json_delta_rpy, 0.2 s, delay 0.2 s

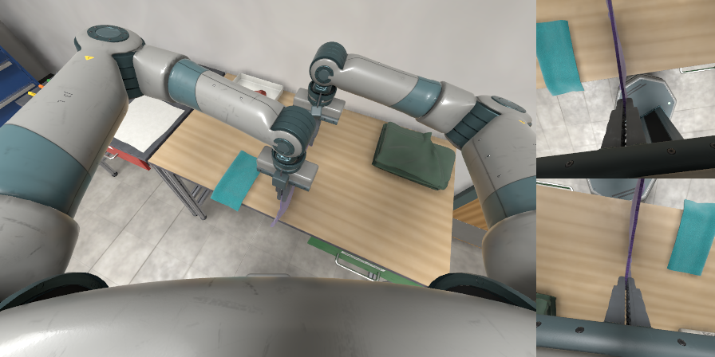R 586 -135 1056, 0 0 -100, 42 91 0, 4. L 386 -42 1057, 0 0 -100, -43 -90 0, 3. Base. Head 0 60. Camera 124 -1 1610, 50 0 -87, 0 -100 0

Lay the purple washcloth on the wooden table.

{"right": {"position": {"x": -4.8, "y": -9.8, "z": -14.6}, "rotation": {"roll": 1.5, "pitch": -0.7, "yaw": 0.0}, "grip": 0.04}, "left": {"position": {"x": -4.4, "y": -10.3, "z": -14.6}, "rotation": {"roll": 1.7, "pitch": -0.7, "yaw": -0.1}, "grip": 0.01}}
